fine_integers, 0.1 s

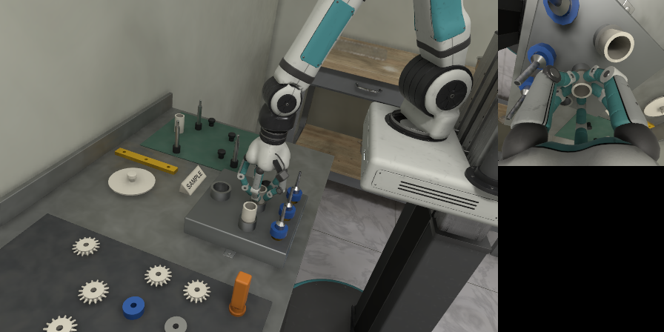R 369 160 101, 1 0 -100, 91 -42 1, 26, tips 0 -18 145, 19 -6 146, 13 18 145, -12 18 146, -19 -6 146. Base. Camera 274 879 638, 15 -82 -54, -95 -27 15
36917,16026,10140,26406,16888,103,2554,0,-1828,14532,1874,-590,14568,1309,1752,14548,-1224,1846,14600,-1854,-637,14558,0,0,0

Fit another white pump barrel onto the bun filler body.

36881,16020,10017,26418,16887,72,838,0,-1586,14385,1330,-445,14373,1012,1304,14352,-926,1348,14404,-1308,-489,14362,10,0,0
